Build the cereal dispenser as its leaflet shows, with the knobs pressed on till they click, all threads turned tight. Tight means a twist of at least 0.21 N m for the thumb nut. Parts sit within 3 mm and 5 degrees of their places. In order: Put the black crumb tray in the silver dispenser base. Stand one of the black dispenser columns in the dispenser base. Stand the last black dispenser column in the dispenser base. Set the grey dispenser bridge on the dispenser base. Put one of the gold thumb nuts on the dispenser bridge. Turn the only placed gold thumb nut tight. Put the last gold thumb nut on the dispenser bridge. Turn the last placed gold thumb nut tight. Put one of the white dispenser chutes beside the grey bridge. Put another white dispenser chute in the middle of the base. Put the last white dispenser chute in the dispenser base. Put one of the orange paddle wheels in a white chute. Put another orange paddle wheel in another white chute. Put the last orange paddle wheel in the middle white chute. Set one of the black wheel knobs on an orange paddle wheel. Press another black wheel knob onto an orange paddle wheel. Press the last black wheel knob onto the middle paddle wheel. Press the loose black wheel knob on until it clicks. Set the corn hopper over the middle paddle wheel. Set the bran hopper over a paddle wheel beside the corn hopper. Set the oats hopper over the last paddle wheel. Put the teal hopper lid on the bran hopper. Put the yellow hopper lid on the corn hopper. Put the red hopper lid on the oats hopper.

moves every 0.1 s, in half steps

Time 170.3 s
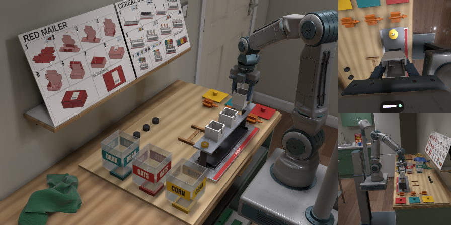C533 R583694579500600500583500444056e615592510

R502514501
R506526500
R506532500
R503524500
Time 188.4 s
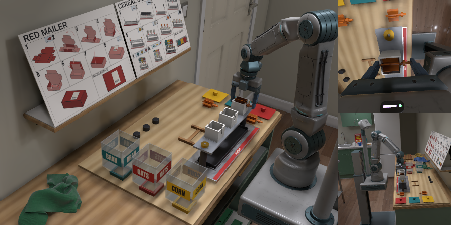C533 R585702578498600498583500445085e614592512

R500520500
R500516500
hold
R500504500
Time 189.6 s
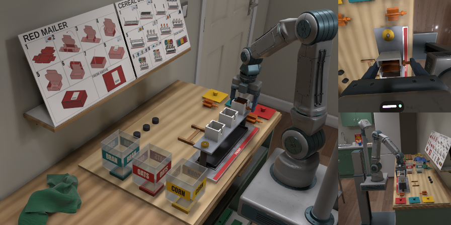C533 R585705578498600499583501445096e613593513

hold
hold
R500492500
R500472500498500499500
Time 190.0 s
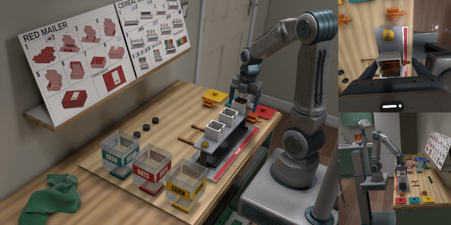C533 R585704578498600499583501445096e613593513

R500450500
R499436502
R495436514
R481442547
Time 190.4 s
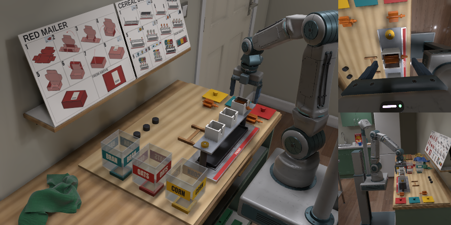C533 R585693578498600498583500445096e617592509

R469450579500500500504
R461460596
R460470601501500498500
R459480602
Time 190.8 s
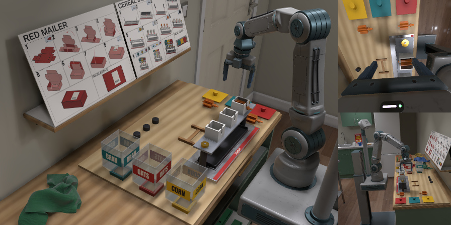C533 R578684596499600498583500445100e609594520

R457494604
R460508601
R462524592
R466544582
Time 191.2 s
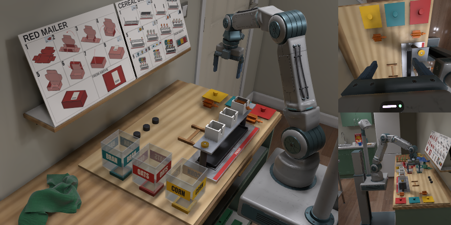C533 R570685616499600498583500445100e598602536

R471564570503500500500
R476584561
R480594554
R479600551
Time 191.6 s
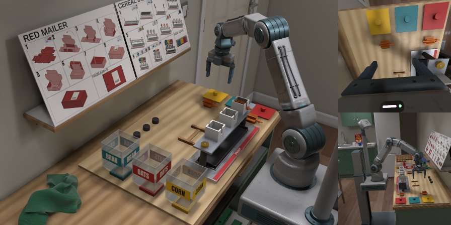C533 R565700629500600499583500445100e590612550

R481598547
R484594539
R489584530
R493572518
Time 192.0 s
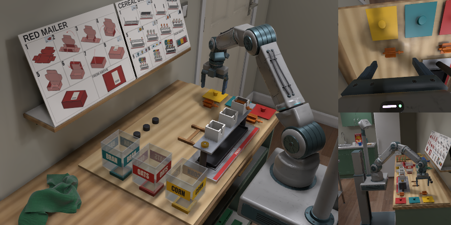C533 R562719637500600499583500445100e585623561

R496554507
R499528502
hold
hold
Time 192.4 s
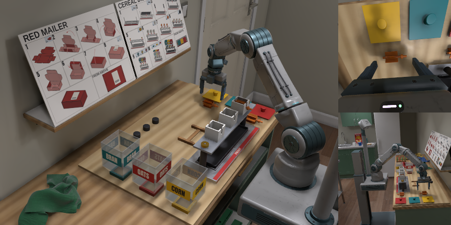C533 R561727638500600500583500445100e584626564

R500518500501500498500
R500540500
R500552500
R500546500
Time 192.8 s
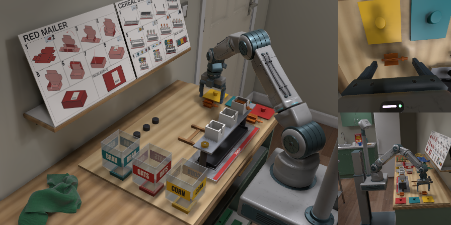C533 R561733638501600500584500445100e582629565

R500536500
R500530500
R500516500
R501506498
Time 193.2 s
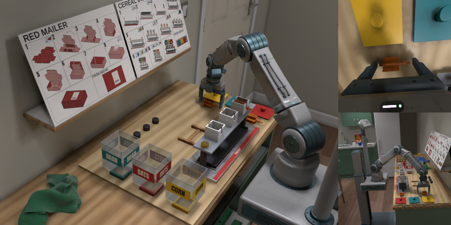C533 R561739638500600500584500445100e582632567

hold
R500500500500500500480
hold
hold
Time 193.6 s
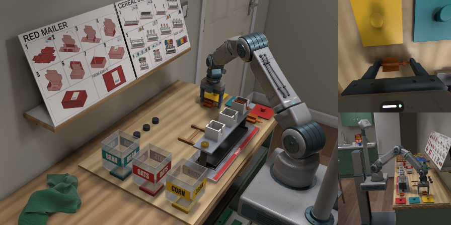C533 R561739638500600500584500445085e582632567

hold
hold
R500500500500500500494
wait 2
R500476497
R499452492
R498426472
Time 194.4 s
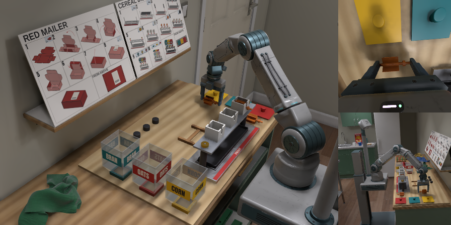C533 R561733637500600500583500445085e582629565

R498416453
R496406441
R496402435
R495402432
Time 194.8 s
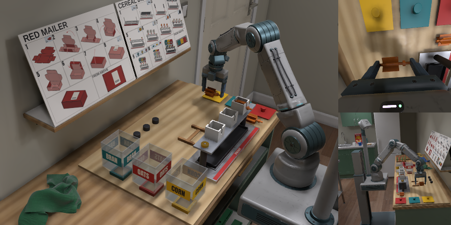C533 R560714625500600501584500445085e585616553

R497402431
R495406429
R495412427
R495424421
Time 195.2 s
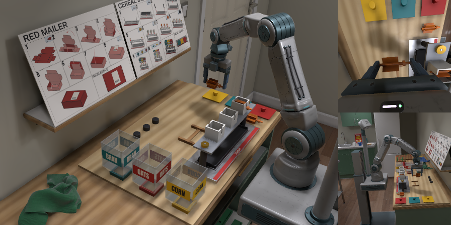C533 R559696611500600501583500445085e591604538

R496436417
R495450408
R493462401
R493476393
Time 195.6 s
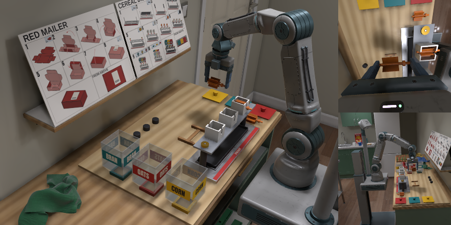C533 R558686592500600501583500445085e599597523

R494488388
R492496384
R492498381
R492498381
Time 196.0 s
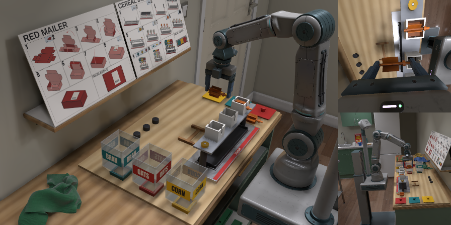C533 R556685569500600501583500445085e610593510

R492500381
R492500381
R492500381
R493500383500500500500
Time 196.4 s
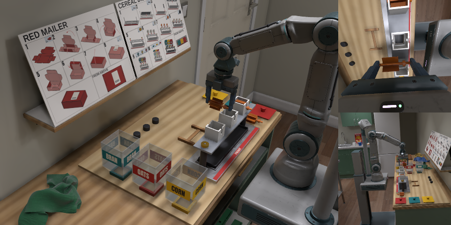C533 R555685545500600501583500445085e621591501

R494502388
R494514418
R495526451
R496522480
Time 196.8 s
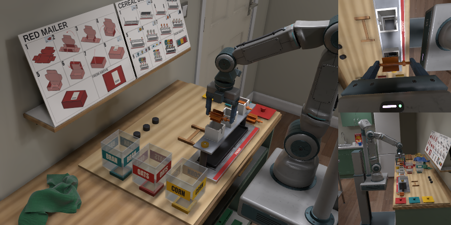C533 R554689530500600501583500445085e626592497

hold
hold
hold
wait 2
R502518501499500502500
